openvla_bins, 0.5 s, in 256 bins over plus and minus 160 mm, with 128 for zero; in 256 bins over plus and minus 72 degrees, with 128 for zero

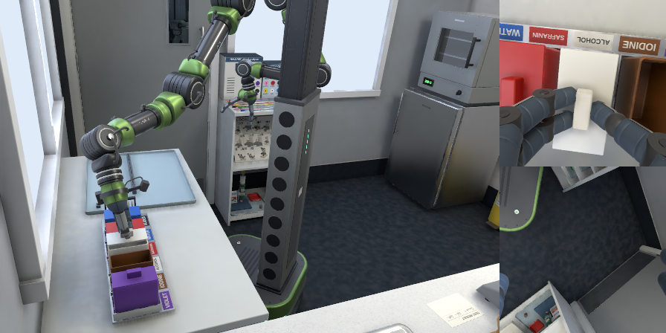R -63 -241 1952, -46 81 36, -89 -44 -13, 126, tips 0 -75 146, 12 74 147, -12 74 147. L -319 164 1041, 7 84 54, 37 48 -79, 9, tips 0 13 145, 12 -13 146, -12 -13 146. Base. Camera 746, 7 -90 -43

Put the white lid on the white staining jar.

128 128 128 128 128 128 255 128 128 128 128 128 128 128 128 128 128 135 131 128 128 128 0 128 128 128 128 128 128 128 128 128 128 128 128
